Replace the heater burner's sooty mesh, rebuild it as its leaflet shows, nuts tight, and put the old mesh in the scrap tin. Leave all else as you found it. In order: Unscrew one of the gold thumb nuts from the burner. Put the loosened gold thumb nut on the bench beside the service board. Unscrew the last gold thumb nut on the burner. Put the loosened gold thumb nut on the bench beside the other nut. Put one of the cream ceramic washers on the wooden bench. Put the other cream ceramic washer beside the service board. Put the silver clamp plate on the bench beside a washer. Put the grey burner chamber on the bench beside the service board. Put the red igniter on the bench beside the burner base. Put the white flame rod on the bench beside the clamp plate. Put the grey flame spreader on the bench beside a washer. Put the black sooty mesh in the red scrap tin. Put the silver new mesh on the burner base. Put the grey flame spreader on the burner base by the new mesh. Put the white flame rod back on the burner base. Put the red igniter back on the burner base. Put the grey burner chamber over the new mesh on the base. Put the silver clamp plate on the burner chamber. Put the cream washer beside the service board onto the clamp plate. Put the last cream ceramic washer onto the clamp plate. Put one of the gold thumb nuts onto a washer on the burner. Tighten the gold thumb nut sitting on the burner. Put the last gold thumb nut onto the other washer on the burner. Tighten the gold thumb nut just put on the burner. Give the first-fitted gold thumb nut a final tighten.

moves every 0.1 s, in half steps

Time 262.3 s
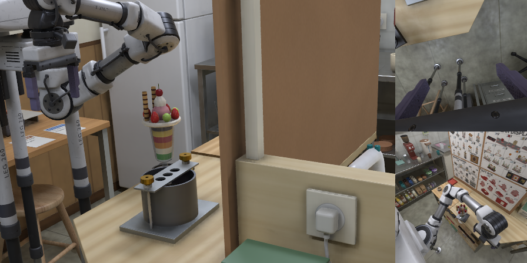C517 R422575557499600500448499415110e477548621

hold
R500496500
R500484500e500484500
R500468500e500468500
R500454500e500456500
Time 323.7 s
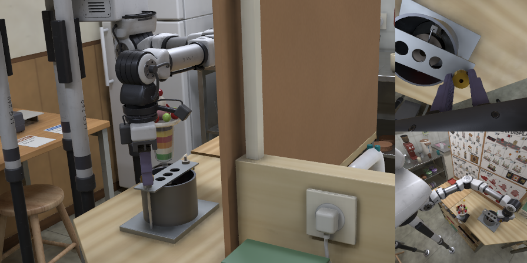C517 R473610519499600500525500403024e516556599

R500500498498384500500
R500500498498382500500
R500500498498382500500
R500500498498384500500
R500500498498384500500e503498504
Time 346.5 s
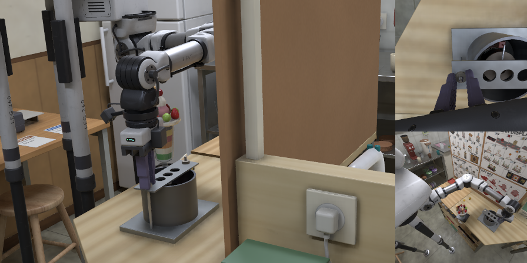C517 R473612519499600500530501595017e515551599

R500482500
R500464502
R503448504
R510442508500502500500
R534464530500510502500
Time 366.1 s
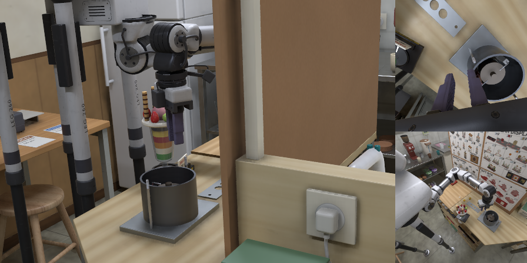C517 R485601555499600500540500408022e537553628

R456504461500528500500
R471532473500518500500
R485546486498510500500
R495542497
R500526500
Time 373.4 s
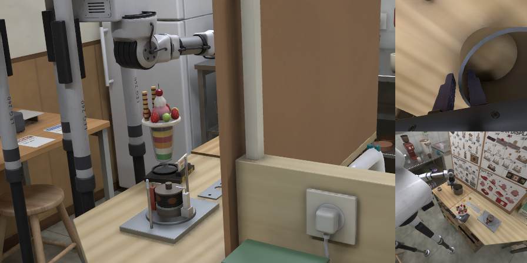C517 R554624650499600499525499403022e518573731

hold
R500496500
R500478500
R500458498500500500504
R494436491
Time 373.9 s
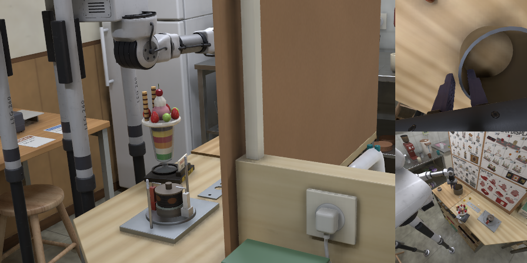C517 R554618649499600499525499403022e518571731

R484426479500504500500
R464446450500510500500e524432475
R445474425500516500500e537438457
R433488411500518500500e547468445
R432490409500520500500e552488438
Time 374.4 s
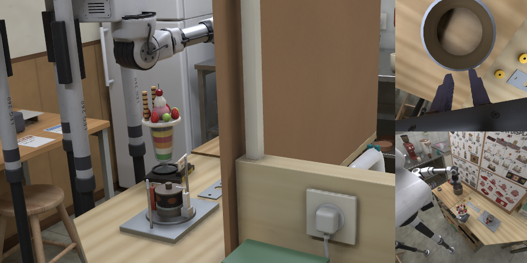C517 R542608633499600500514500401026e526558723

R432492409500520500500e554490427
R432490409498518500500e550484420
R432490409498518500500
R435490410498518500500
R433492411500520500500
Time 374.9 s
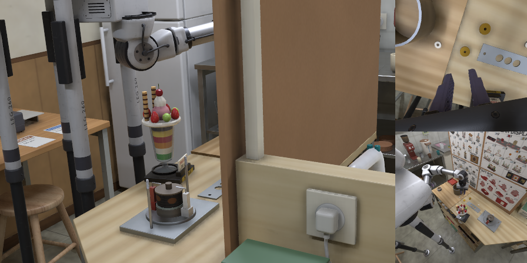C517 R524605610499600499497499400026e538554701

R433492411500520500500
R432492409498518500500
R433492411498518500500
R433492411498518500500
R432494409500518500500
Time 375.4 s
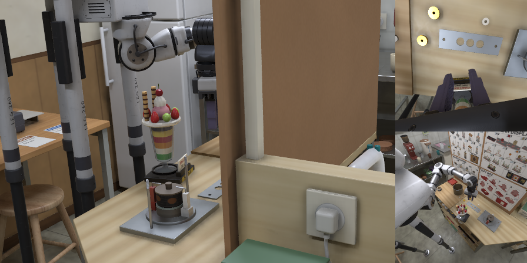C517 R507603586499600499481499402026e545550671

R432496409500520500500
R433496411500520500500
R433496411498518500500
R433498411498518500500
R433498411498518500500
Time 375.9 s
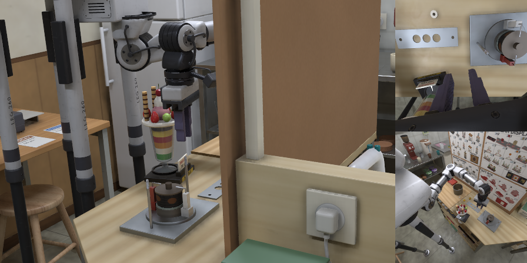C517 R489602563499600500464500407026e541548640

R433498411498520500500
R433500411498520500500
R437504414500518500500
R451522434500512500500
R468544457498508500500
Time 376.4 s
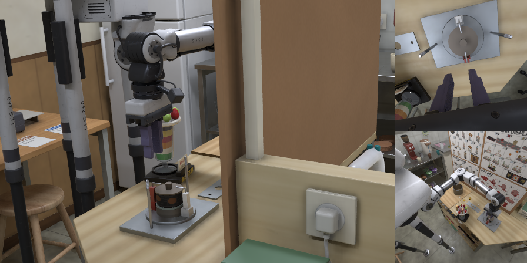C517 R474605543499600500451500413026e529549615

R486554480498504500500
R497548494
R500528500
R500510500
hold
hold
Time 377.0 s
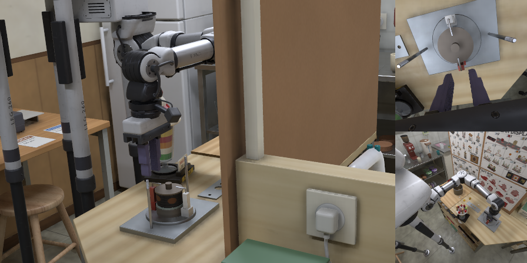C517 R473613541499600500450499413026e528553612

R500520500
R500538500
R500550502
R500550500
R500542500
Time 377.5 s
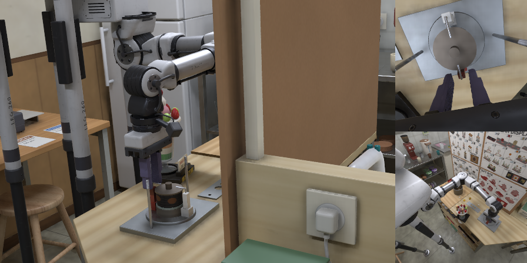C517 R473622541499600500450499413026e528558612

R498532500
R500518500
R500506500
R500500500500498500500
R500498500500498500474
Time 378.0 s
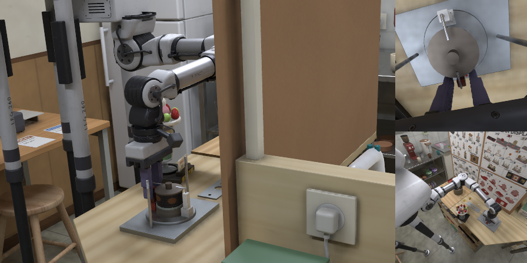C517 R473627541499600500450499413026e528560612

hold
hold
hold
hold
hold
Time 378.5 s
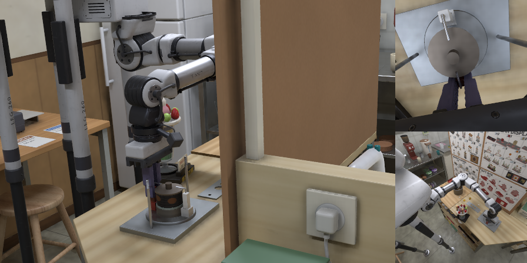C517 R473626541499600499451499413011e528560612

R500498502
R500482500
R500464500
R500446500
R498436502
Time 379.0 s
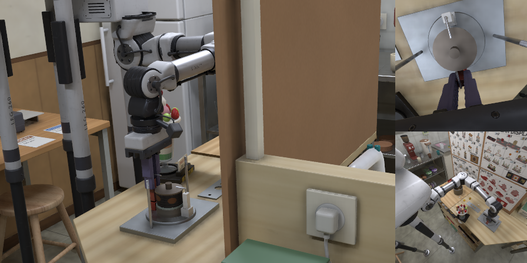C517 R473620541499600499451499413011e528557612

R489426506
R476430513
R457482522
R442544529e493524485
R435578534
